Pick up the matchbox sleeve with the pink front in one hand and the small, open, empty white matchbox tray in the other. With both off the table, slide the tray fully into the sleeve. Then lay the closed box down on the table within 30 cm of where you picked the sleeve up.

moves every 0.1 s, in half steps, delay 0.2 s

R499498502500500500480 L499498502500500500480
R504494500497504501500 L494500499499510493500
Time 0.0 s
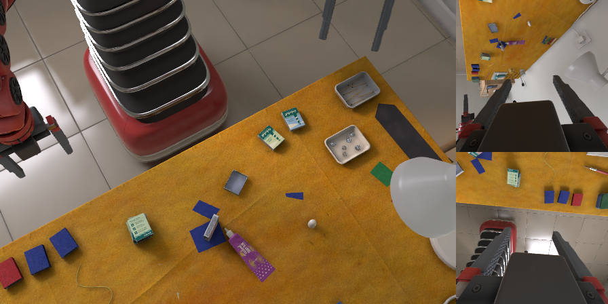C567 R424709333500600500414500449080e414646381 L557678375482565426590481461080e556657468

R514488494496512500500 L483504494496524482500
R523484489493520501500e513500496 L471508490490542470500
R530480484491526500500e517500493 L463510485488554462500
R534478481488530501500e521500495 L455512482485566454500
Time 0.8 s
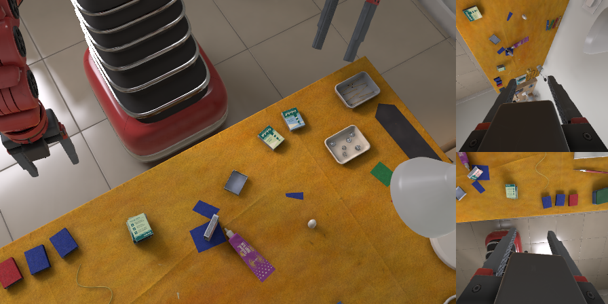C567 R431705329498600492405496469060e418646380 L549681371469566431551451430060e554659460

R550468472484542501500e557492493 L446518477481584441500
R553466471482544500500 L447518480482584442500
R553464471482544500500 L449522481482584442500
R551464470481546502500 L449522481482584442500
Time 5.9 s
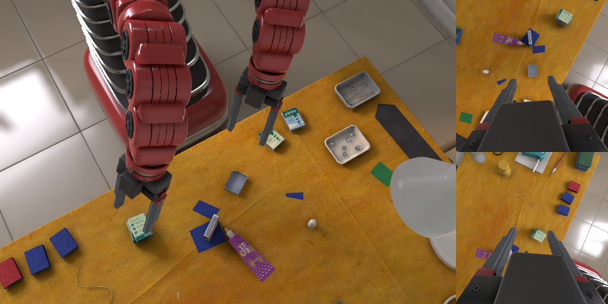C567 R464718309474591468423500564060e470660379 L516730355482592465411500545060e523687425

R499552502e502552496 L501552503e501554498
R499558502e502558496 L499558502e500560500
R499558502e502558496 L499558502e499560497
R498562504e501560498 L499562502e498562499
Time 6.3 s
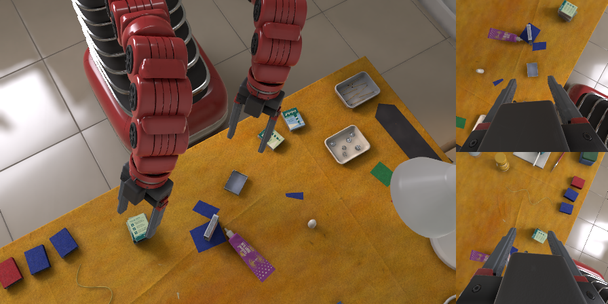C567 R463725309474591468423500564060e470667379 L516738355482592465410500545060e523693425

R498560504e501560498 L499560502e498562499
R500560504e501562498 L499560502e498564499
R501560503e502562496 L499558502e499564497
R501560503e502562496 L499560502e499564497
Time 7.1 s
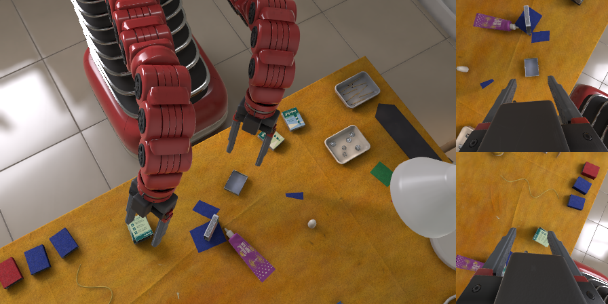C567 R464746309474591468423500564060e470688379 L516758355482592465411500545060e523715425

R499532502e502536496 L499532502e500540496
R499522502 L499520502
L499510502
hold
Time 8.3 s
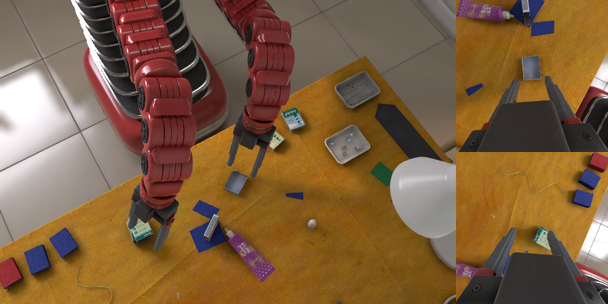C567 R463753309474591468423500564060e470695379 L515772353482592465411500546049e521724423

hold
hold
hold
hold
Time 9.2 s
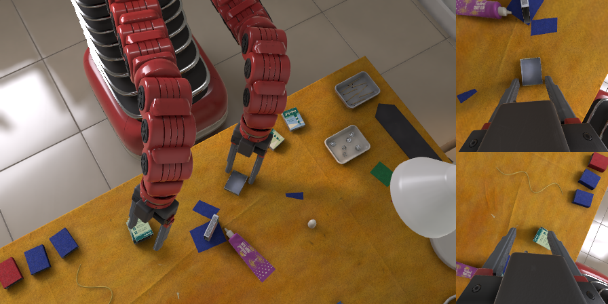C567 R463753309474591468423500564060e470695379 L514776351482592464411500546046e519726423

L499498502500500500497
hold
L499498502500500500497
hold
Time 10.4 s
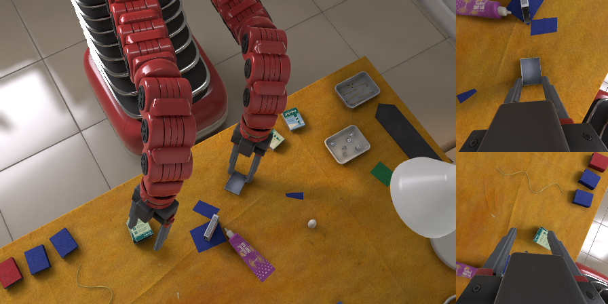C567 R464753309474591468423500564060e470695380 L514776351482592465411500546038e519726423

R587494544498482499500e552488544 L550420543487508487500e554468548
R596494549498482499500 L579434542481510479500
R602494552500480500500 L599448539477514475500
R601498553500480500500 L613466535474516471500
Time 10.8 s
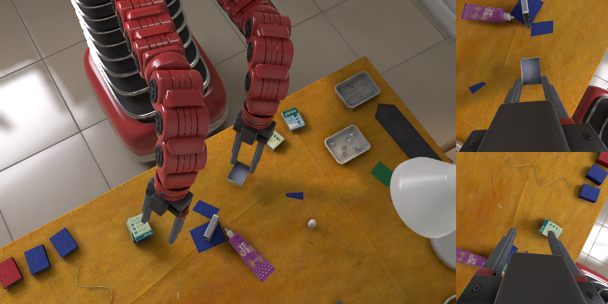C567 R475753314476591466418500558060e477695386 L518766356485591461412506547038e527722430

R600498551500480500500 L616472532472516470500
R595500546500480500500 L618476533473516469500e567504585
R589504541500482500500 L613476533472516470500
R567520527500486500500 L604476526474514471500
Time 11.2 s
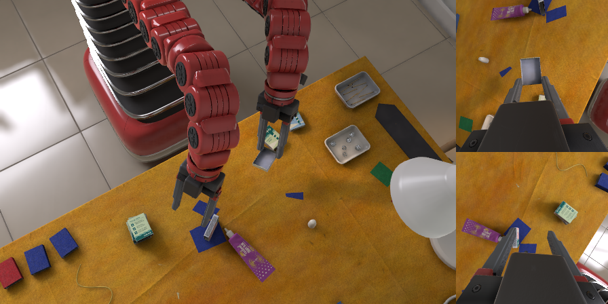C567 R488753321479591464413500550060e483696391 L533761360494587450417523551038e534723438

R540534509500490500500 L588482525478512478500
R518530500 L561486517484508483500
hold
hold
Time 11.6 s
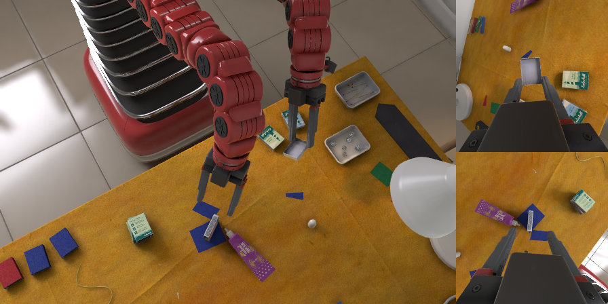C567 R501755326482591463409499542060e488697395 L550757365502579439426542553038e543724451

hold
R497500501
L500498500
R496502500500500500463
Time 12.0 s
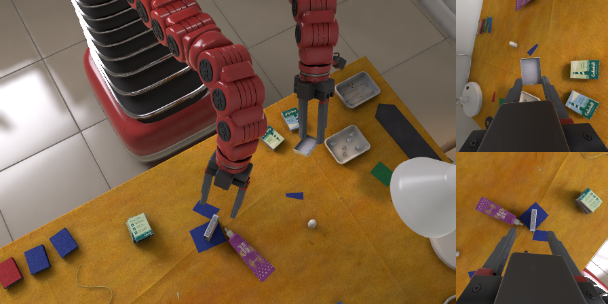C567 R502758325483591462409500541060e488698395 L554756366504577436429548552038e545725454

R492522494501502498500
R487544487501504498500
R482562478
R484566474
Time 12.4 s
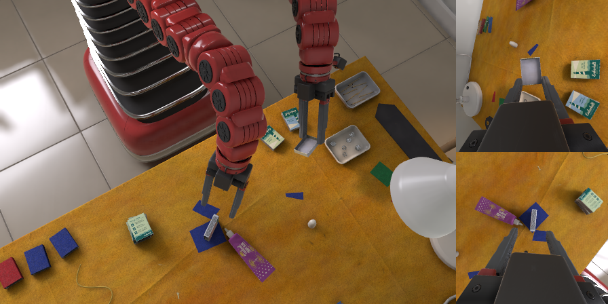C567 R501759325483591462409500541047e488698394 L555757366504577436429548552038e545725454

R487560478
R488548480498500499500
R492528489
R494514495
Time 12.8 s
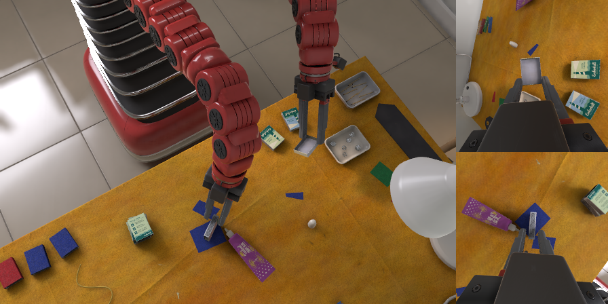C567 R499770321482591463410500543023e487701389 L555757366504577436429548552038e545725454

hold
hold
hold
hold
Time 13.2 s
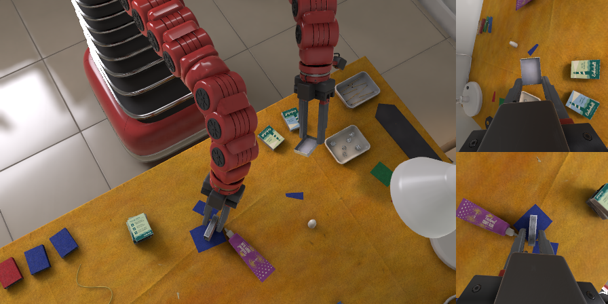C567 R498773320482591463410500543023e486702389 L555757366504577436429548552038e545725454

hold
hold
R497498501
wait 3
R497496501500500500496
hold
hold
R498498504500500500496
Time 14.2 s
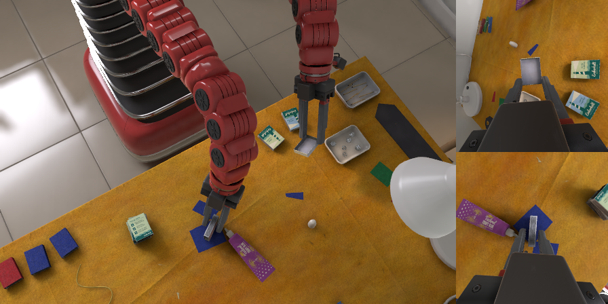C567 R498773319482591463410500543021e486702388 L555757366504577436429548552038e545725454

hold
R498498504500500500496
hold
R497496501500500500497
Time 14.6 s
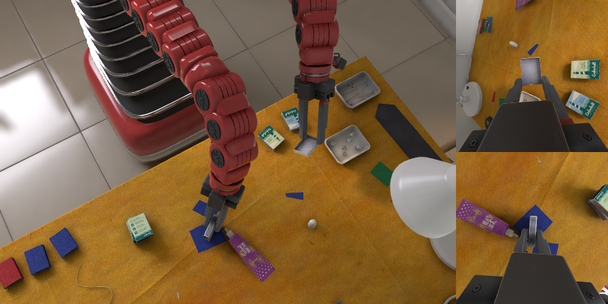C567 R498773320482591463410500543012e486702388 L555757366504577436429547552038e545725454

hold
hold
hold
R498498504
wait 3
R492468512501498498500 L493494496496506496500
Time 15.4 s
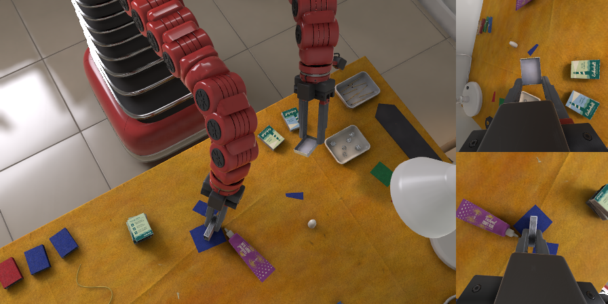C567 R498773320482591463410500543012e486702388 L555757366504577436429547552038e545725454

R488440523501494498500e495476531 L488490489489514490500
R492424534503480495500 L483486485485518486500
R500432540505464491500 L480484481483520485500
R511444541507448486500 L479484480483522485500
R514456539508440484500e459468533 L479486480483522485500
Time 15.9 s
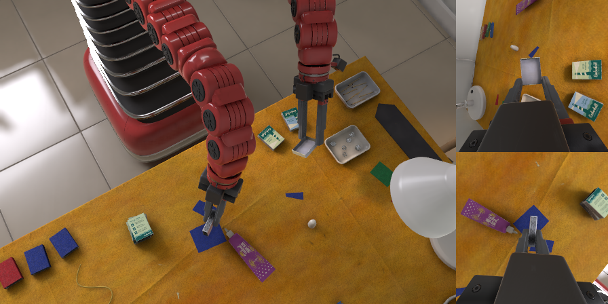C567 R497765323486592463407501538012e485698394 L553755364504573432435553554038e545727456

R512466524508448484500e445502508 L483490485487518487500
R512478522505458489500e441542488 L488492489489512490500
R510488516504468493500e444554478 L492492494492508494500
R511496519504472496500e451546477 L494492495494506495500
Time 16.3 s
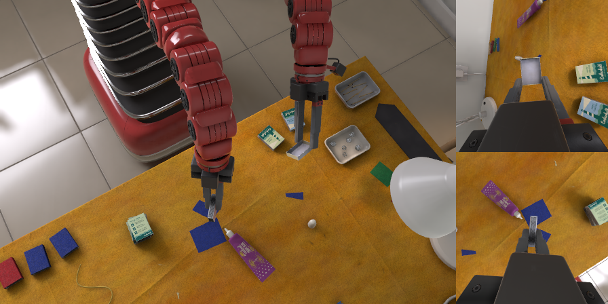C567 R499758328505594465401509510012e477696398 L550754361501567426446563556038e544729457

R509498518504476496500e458532477 L493492496496506496500
R505496516504478496500e461524476 L493494496496506496500
R505494516505478494500e461518476 L493494496496506496500
R509492518506468492500e450520466 L490492493492508494500
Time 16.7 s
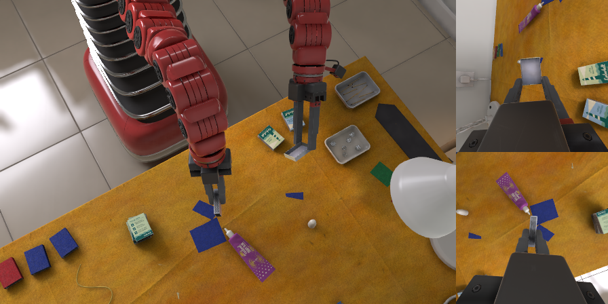C567 R502757330512594468401511495012e470702395 L549753360501565424450566556038e544729457

R515488528509452487500e431524450 L488488489489514490500
R521482538511436483500e423526436 L483486485487518487500
R523484543513424479500e426522438 L480484481483520485500
R521482547514420478500 L476484481481520484500
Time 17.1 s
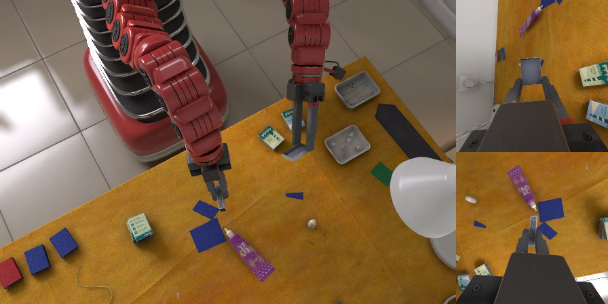C567 R504755333522594474404516477012e460706389 L548752359499562422455570556038e544731458

R524476546514420478500 L475484483482520482500
R523474548514420478500 L475484483484522483500
R523476548514420478500 L472484484483522485500
R520476544513422479500e517466462 L468486484483522485500
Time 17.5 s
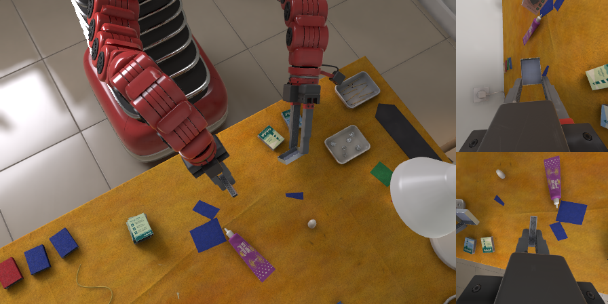C567 R507753339537592490420526446012e454707383 L545750356496556417466577554038e543733458

R519474541511426479500e544438475 L463486488485518486500
R516476544512430481500e554418482 L460488491487516487500
R517478547511434483500e549418478 L457488496489512490500
R511482539507446486500e537438472 L461492498492510494500
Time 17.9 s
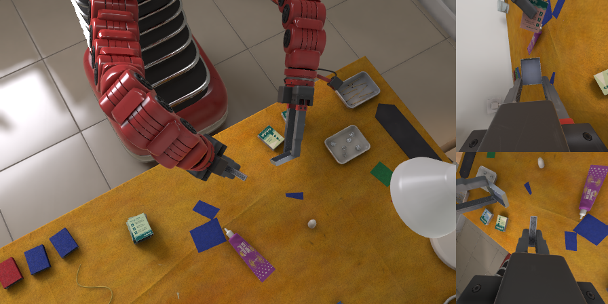C567 R511750345546587514453538421012e455703377 L541748353490549413479584550038e542735458

R507488526e521460481
L484496501
R499494506
R498498504500498500500
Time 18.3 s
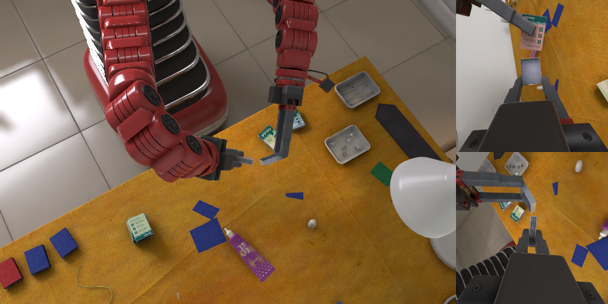C567 R513748351547582533482545413012e461692374 L535747352487546412486587547038e540737458

L497496501
R499498502
hold
L496498503499502502500
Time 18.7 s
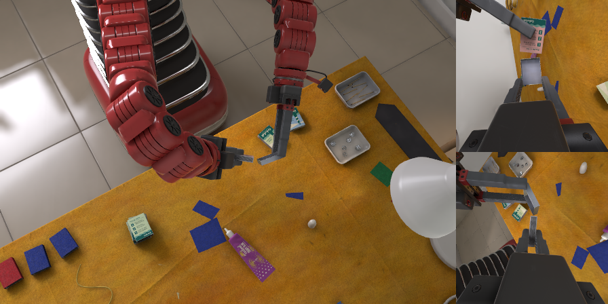C567 R513747352546582534485545412012e462691373 L534747352487545412486587547038e539737458

L490496502498508504500
L484496501497512505500
L481494502
L485496503499506502500
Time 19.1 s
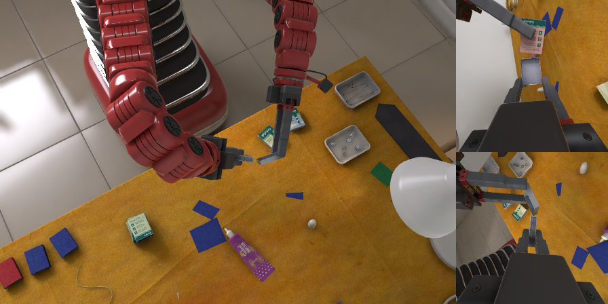C567 R513747352546582534485545412012e462691373 L534747352486545412486587547038e540737458

hold
L494496504
hold
hold
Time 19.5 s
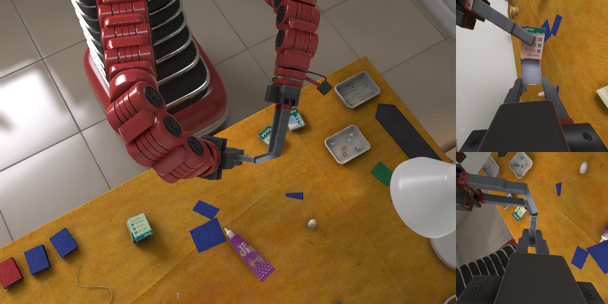C567 R513747352546582534485545412012e462691373 L531747353481544412487587547038e540738458

hold
L502496501
L506496501501502503500
L508498502499510506500
L506500501498520513500
L503500499496528516500
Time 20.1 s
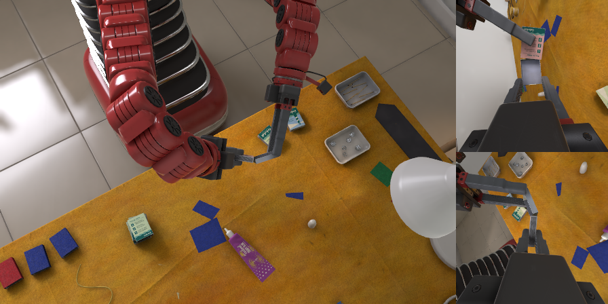C567 R513747352546582534485545412012e462691373 L532747353480544412487587547038e540738457

L499502497496532516500
L496498494495532515500
L496500494495530515500
L496500494495530515500
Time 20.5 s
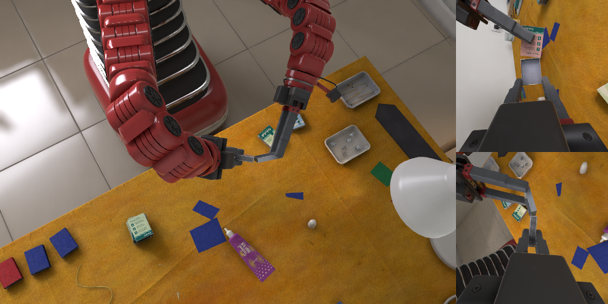C567 R513747352546582534485545412012e462691374 L532747352467541415486587547038e542739454

L496500494495530515500
L496504494497530514500
L496500491495530513500
L495502493496530512500
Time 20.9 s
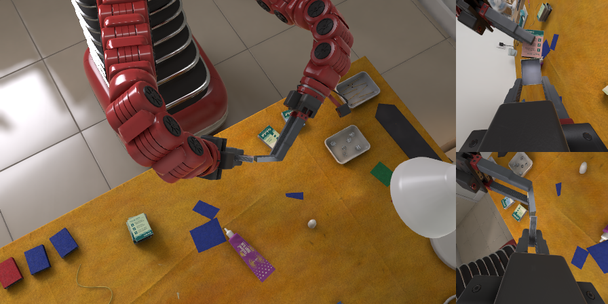C567 R513747351546582534484545412012e462691374 L532748351447534422487587547038e547738446

L494500495496528507500
L492500498497526501500
L491496500497522492500
L489492499497518485500
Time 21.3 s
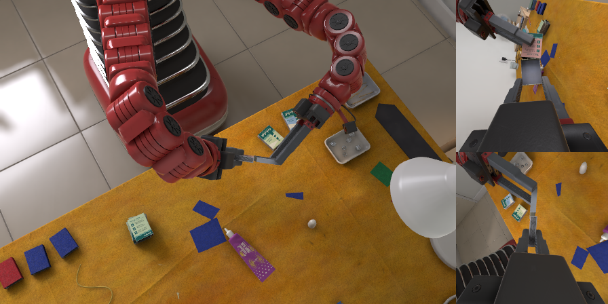C567 R513747351546582534485545412012e462691374 L532749349433528431488588547038e552731438

L489490499497516479500
L489490499497510480500
L487490498
hold
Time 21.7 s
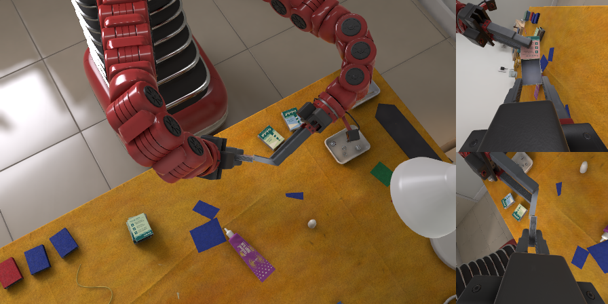C567 R513748352546582534485545412012e462691374 L531748349429531437498589546038e553726435

R501498503500500500500
L493494501
hold
R499498502 L499498502500500500500
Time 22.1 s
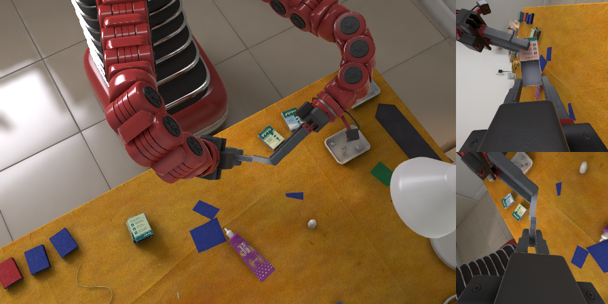C567 R513747351546582534485545412012e461691373 L530748349429535438504589545038e553725434

hold
R499498502
hold
hold
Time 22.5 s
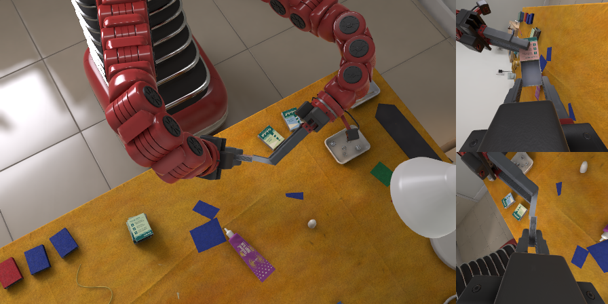C567 R513747352546582534485545412012e461691373 L530748349429535438504589545038e553725434

hold
L512498499
L522498496500498500500
R496498503501498498500 L525498499501488498500
R496498503499496497500e501492494 L515496505502478496500e482534531
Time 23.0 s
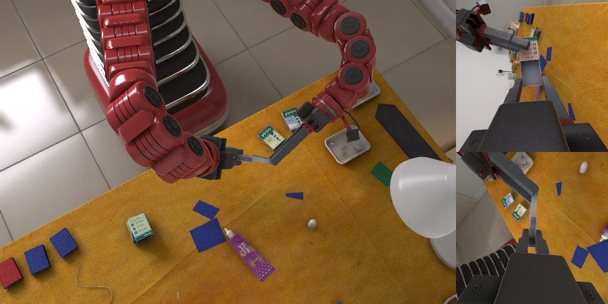C567 R513747352546582534485545412012e462691373 L531748349429534438504589545038e553725434

R496498504499494497500e503488495 L502498514503470495500e465558556
R496498504499494497500e504486496 L492494516504464493500e461564568
R495498506500494496500e502490496 L487494521504460493500e461562577
R497498505500492496500e502484492 L490492520501456494500e462558579
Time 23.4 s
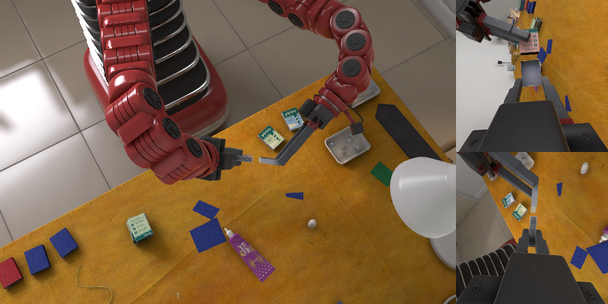C567 R512747351546582535487545412012e461690373 L534748349437537431500588547038e552727437

R496498504500492496500 L489492521500454496500e465542579
R496498504500492496500e503480490 L489492521500456496500e469528574
R496498504500492496500 L487490521501456494500
R496498504499492497500e501480489 L486490522501456494500
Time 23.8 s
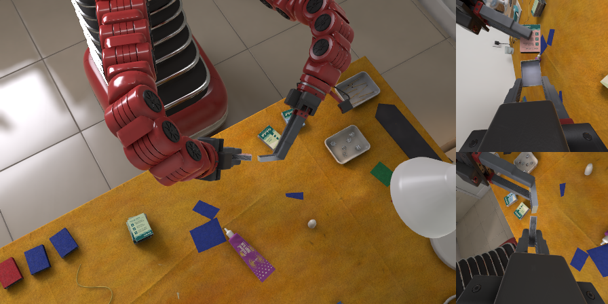C567 R512748352546581537492546411012e462688372 L534747352458541419493588548038e546736450

R496498503497494496500 L487492521500462496500
L487494513
hold
hold
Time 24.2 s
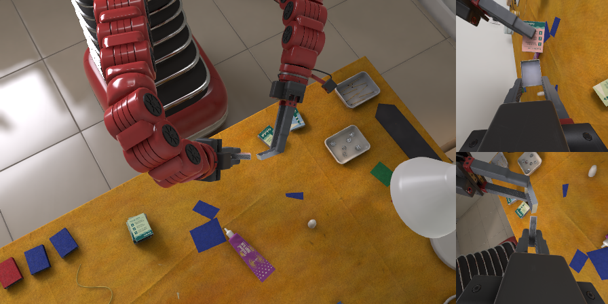C567 R512748352546580539496545411012e462686371 L533746355479543412485587546038e542736460

hold
hold
hold
hold
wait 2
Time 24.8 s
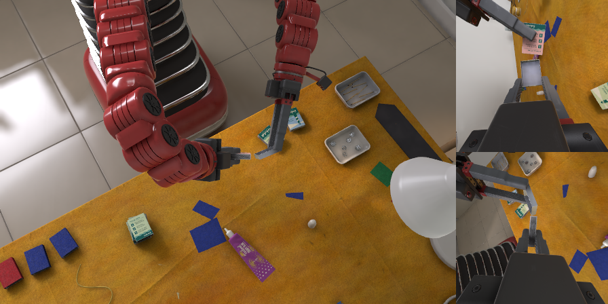C567 R512748352547580538497545411012e462686372 L532746355481542411484588545038e541736462

hold
L493496501500498496500
L486496502501496494500
L481498502
L481498502
L488500501500498500500
L495500502
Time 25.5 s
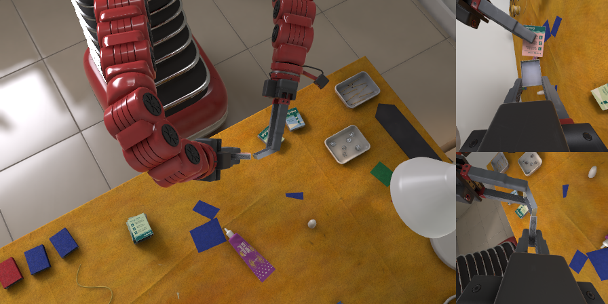C567 R512748352547580538497545411012e462686372 L530746355484543411485588545038e541735463

hold
hold
hold
L501498503499506502500
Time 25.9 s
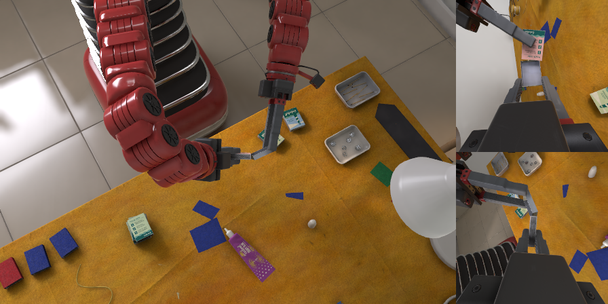C567 R512748352547580538497545411012e462686372 L529746355484543411485588545038e540735463

L503500504498516508500
L504500502496526512500
L501500498495532515500
L499496493493532514500
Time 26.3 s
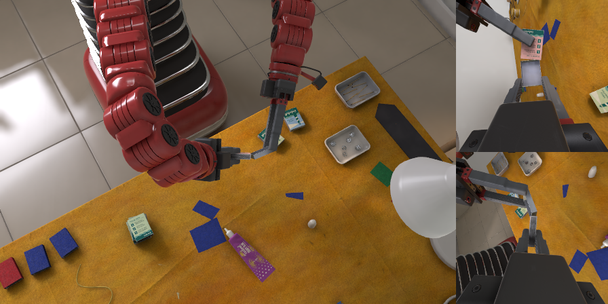C567 R512748352547580538497545411012e462686372 L529747356480543412485588546038e541736463

L497500492495532515500
L495500493495530515500
L495502493495530515500
L495500493494530512500
